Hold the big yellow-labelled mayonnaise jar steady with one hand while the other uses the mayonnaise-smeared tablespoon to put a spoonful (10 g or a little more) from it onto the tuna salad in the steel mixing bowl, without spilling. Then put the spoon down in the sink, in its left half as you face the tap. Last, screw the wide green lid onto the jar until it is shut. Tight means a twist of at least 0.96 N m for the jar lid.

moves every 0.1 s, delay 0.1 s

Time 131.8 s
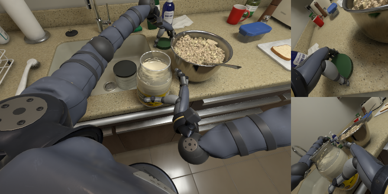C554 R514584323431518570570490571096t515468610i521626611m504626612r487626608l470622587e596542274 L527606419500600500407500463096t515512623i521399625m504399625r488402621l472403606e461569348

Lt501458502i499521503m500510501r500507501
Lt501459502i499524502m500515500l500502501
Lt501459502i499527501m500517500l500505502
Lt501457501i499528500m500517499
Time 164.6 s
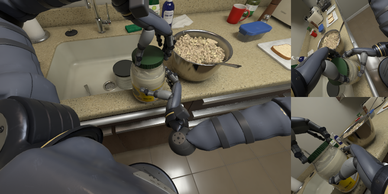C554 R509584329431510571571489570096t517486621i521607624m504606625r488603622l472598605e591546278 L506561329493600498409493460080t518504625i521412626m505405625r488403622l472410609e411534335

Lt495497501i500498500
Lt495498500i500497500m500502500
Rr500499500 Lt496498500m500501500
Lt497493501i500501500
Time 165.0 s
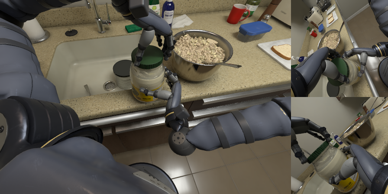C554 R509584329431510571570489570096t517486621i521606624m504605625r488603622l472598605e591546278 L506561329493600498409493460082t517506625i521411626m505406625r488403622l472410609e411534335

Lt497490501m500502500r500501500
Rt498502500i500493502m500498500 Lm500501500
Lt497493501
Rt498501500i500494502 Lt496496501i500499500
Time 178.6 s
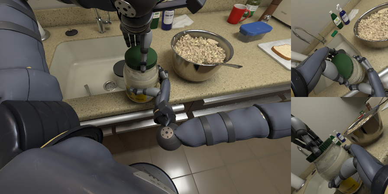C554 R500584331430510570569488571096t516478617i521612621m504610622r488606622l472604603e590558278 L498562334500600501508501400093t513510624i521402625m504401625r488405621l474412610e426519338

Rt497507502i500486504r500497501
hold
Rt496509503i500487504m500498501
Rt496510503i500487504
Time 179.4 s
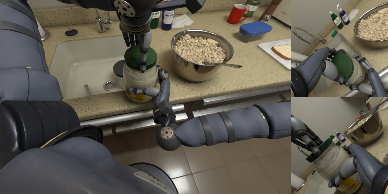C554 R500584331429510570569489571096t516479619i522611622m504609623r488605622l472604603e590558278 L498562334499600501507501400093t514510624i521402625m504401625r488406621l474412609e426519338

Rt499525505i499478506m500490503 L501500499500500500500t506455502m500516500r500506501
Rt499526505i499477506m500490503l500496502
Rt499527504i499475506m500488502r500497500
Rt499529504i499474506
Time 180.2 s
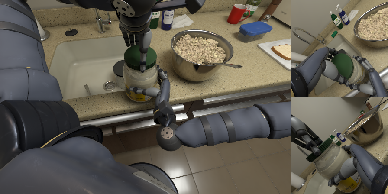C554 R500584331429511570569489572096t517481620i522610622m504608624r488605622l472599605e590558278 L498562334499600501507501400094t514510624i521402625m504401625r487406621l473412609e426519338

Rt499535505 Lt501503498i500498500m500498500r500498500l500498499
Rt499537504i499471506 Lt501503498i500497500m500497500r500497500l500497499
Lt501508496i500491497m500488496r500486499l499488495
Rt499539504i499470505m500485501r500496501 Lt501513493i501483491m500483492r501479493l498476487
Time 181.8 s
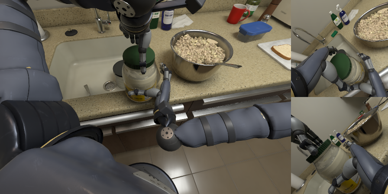C554 R500584331430510570569489571096t515466609i521628609m504628611r487627608l471620589e589558278 L498562334499600501507501400096t515522617i521384618m504383619r488383616l472386595e425519338

hold
hold
Rl499503497
hold
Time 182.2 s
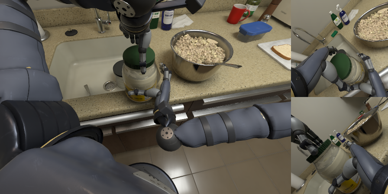C554 R500584331430510570569489571096t515467609i521627609m504627611r487627607l471620589e589558278 L498562334499600501507501400096t515522617i521384618m504383619r488383616l472386595e425519338

hold
hold
hold
hold
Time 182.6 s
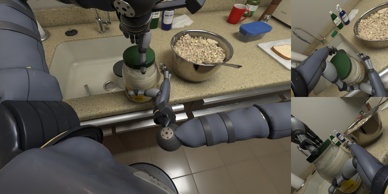C554 R500584331430510570569489571096t515467609i521627609m504627611r487627607l470623586e589558278 L498562334499600501507501400096t515522617i521384618m504383619r488383616l472386595e425519338

hold
hold
hold
hold
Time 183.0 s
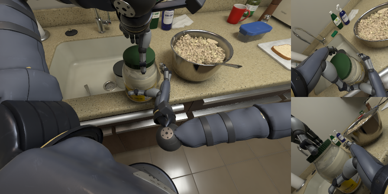C554 R500584331430510570569489571096t515467609i521627609m504627611r487627607l470623586e589558278 L498562334499600501507501400096t515522617i521384618m504383619r488383616l472386595e425519338

hold
hold
hold
hold
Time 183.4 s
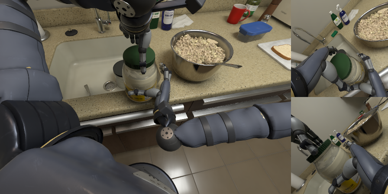C554 R500584331430510570569489571096t515467609i521627609m504627611r487627607l470623586e589558278 L498562334499600501507501400096t515522617i521384618m504383619r488383616l472386595e425519338

hold
hold
hold
hold
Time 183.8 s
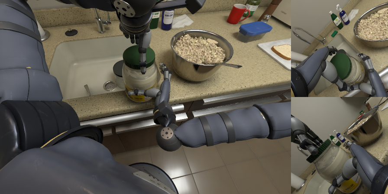C554 R500584331430510570569489571096t515467609i521627609m504627611r487627607l470623586e589558278 L498562334499600501507501400096t515522617i521384618m504383619r488383616l472386595e425519338

hold
hold
hold
hold
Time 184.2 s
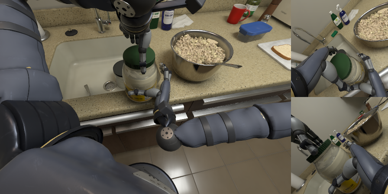C554 R500584331430510570569489571096t515467609i521627609m504627611r487627607l470623586e589558278 L498562334499600501507501400096t515522617i521384618m504383619r488383616l472386595e425519338

hold
hold
hold
hold
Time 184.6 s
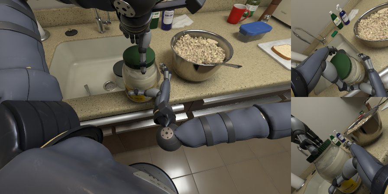C554 R500584331430510570569489571096t515467609i521627609m504627611r487627607l470623586e589558278 L498562334499600501507501400096t515522617i521384618m504383619r488383616l472386595e425519338

hold
hold
hold
hold
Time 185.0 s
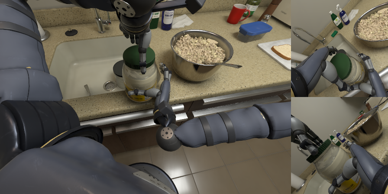C554 R500584331430510570569489571096t515467609i521627609m504627611r487627607l470623586e589558278 L498562334499600501507501400096t515522617i521384618m504383619r488383616l472386595e425519338

hold
hold
hold
hold
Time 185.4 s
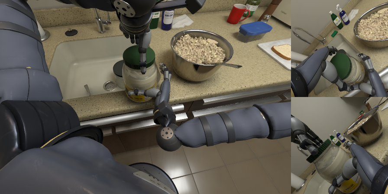C554 R500584331430510570569489571096t515467609i521627609m504627611r487627607l470623586e589558278 L498562334499600501507501400096t515522617i521384618m504383619r488383616l472386595e425519338

hold
hold
hold
hold
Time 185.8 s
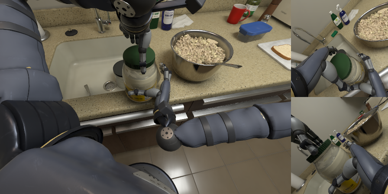C554 R500584331430510570569489571096t515467609i521627609m504627611r487627607l470623586e589558278 L498562334499600501507501400096t515522617i521384618m504383619r488383616l472386595e425519338

hold
hold
hold
hold
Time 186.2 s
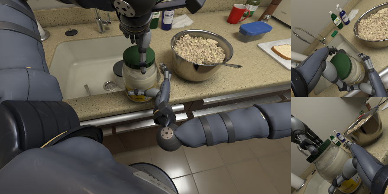C554 R500584331430510570569489571096t515467609i521627609m504627611r487627607l470623586e589558278 L498562334499600501507501400096t515522617i521384618m504383619r488383616l472386595e425519338

hold
hold
hold
hold
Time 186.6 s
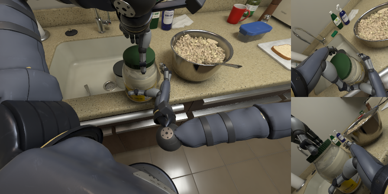C554 R500584331430510570569489571096t515467609i521627609m504627611r487627607l470623586e589558278 L498562334499600501507501400096t515522617i521384618m504383619r488383616l472386595e425519338

hold
hold
hold
hold
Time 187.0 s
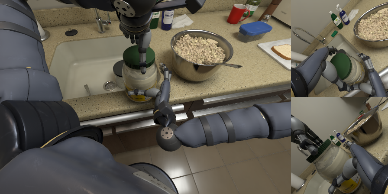C554 R500584331430510570569489571096t515467609i521627609m504627611r487627607l470623586e589558278 L498562334499600501507501400096t515522617i521384618m504383619r488383616l472386595e425519338

hold
hold
hold
hold
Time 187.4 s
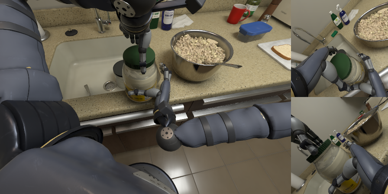C554 R500584331430510570569489571096t515467609i521627609m504627611r487627607l470623586e589558278 L498562334499600501507501400096t515522617i521384618m504383619r488383616l472386595e425519338

hold
hold
hold
hold
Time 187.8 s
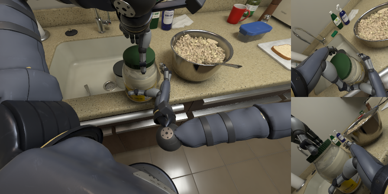C554 R500584331430510570569489571096t515467609i521627609m504627611r487627607l470623586e589558278 L498562334499600501507501400096t515522617i521384618m504383619r488383616l472386595e425519338

hold
hold
hold
hold
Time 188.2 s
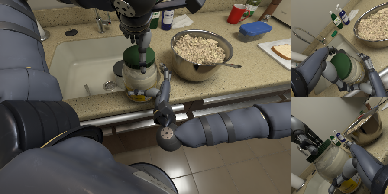C554 R500584331430510570569489571096t515467609i521627609m504627611r487627607l470623586e589558278 L498562334499600501507501400096t515522617i521384618m504383619r488383616l472386595e425519338

hold
hold
hold
hold
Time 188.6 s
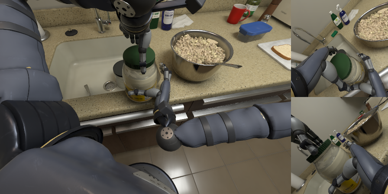C554 R500584331430510570569489571096t515467609i521627609m504627611r487627607l470623586e589558278 L498562334499600501507501400096t515522617i521384618m504383619r488383616l472386595e425519338

hold
hold
hold
hold
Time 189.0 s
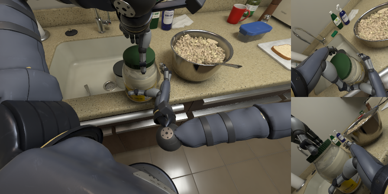C554 R500584331430510570569489571096t515467609i521627609m504627611r487627607l470623586e589558278 L498562334499600501507501400096t515522617i521384618m504383619r488383616l472386595e425519338

hold
hold
hold
R501500499t500497497i500503498m500503498r500503497l499502497 L500501501
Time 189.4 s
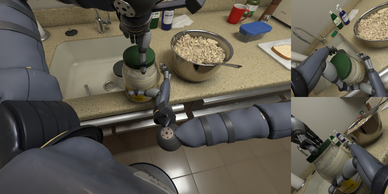C554 R500584331430510570569489571096t515467609i521627609m504627611r487627607l470623586e589558278 L498562334499600501507501400096t515522617i521384618m504383619r488383616l472386595e425519338

R503500499 L500503501499499499500t500497502i500506503m500505503r500504503l500504503e497498498
R505499499 L500502502t500489506i500514507m500513506r500512506l500511508e495496496
R506499498m500501499 L499500502499500499500m500513505e494496495
R508499498 L498500501i500512504m500512503r500512503l500510506e495497496
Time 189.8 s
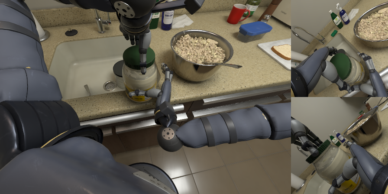C554 R501584331430510570569489571096t515464607i521630607m504630609r487630605l470623586e590558278 L498563334500600500508500400096t515519619i521389621m504388622r488387618l472390598e425518337

R508500498 Lt500491503i500510502m500510501r500510501l500509505e497497497
R508500498 Lt500490502i500497499m500501501r500506500
R508500497499501501500 Lt500497501i499504501m500502500r499505500
R507499497 Lt501481503i499513503m500507501
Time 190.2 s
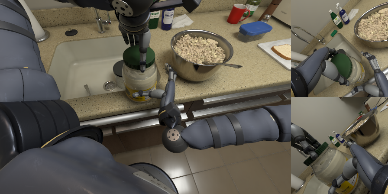C554 R504584330430510570569489571096t515464606i521630607m504630608r487630604l470623586e593557276 L498563334501600499508499400096t515510623i522398625m504398625r488401621l472402606e423517335

R505500499 L500500500t501467502i499525503m500513500r500506501
R504500500 Lt501460502i499526503m500514501r501507501
R503500499 Lt501458502i499527501m500517500r501507501l500501501
L500498499t500456502i499527501l500504501e500495497
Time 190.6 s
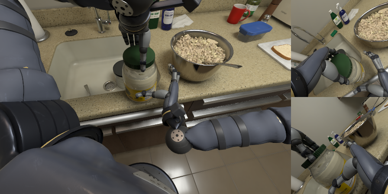C554 R507584329430510571570490571096t515464606i521630607m504630608r487630604l470623586e595557275 L498563334501600500508499400094t516508624i521400625m504399625r487402622l472404606e423517335

L500496499e499492495
L500494499e499492495
L500492499e499492495
L500491499
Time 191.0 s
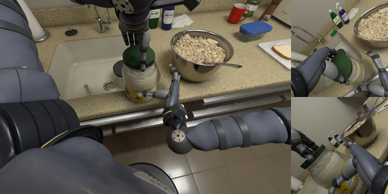C554 R507584329430510571570490571096t515464606i521630607m504630608r487630604l470623586e596557274 L498562334500600499508499400094t516509624i521401625m504399625r487403622l472408607e422515334

L500491499t499456502
hold
L500493499
Lt497456502r501505500
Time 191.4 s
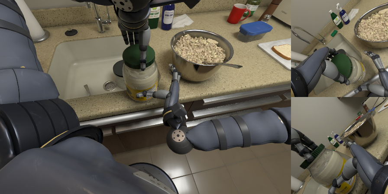C554 R507584329430510571570490571096t515464606i521630607m504630608r487630604l470623586e596557274 L497562334501600499508499400094t516509624i521401625m504399625r487403622l472408607e422514333

hold
hold
hold
R500499498
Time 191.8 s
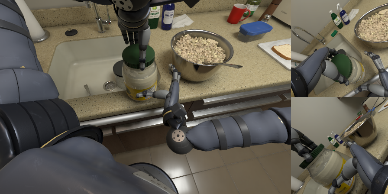C554 R507584329430510571570490571096t515464606i521630607m504630608r487630604l470623586e596557274 L497561334501600499508499400094t514509624i521401625m504399625r487403622l472408607e422514333

R500499497
R500499497
hold
hold
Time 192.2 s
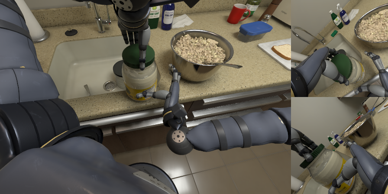C554 R507584329430510571570490571096t515464606i521630607m504630608r487630604l470623586e596557274 L497561334501600499508499400094t514509624i521401625m504399625r487403622l472408607e422514333

hold
hold
hold
L501494498500499500500
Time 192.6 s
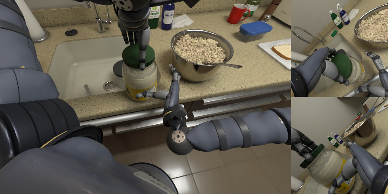C554 R507584329430511571570490571096t515464606i521630607m504630608r487630604l470623586e596557274 L497561334501600499508499400094t514509624i521401625m504399625r487403622l472408607e422514333

L502492498500497500500
L503491497500495501500e507486496
L505487497501492501500e512478493
L508489496501488501500e518474492
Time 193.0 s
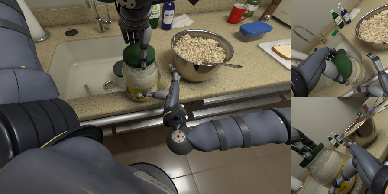C554 R507584329430511571570490571096t515464606i521630607m504630608r487630604l470623586e596557274 L498560334501600499512499401094t514509624i521401625m504399625r487403622l472408607e424511332

L509492495500484500500e523473491
L510495495500483500500t501456502i500525501e525476492
L509495495500484500500e524477490
L508496495500485501500e523478489
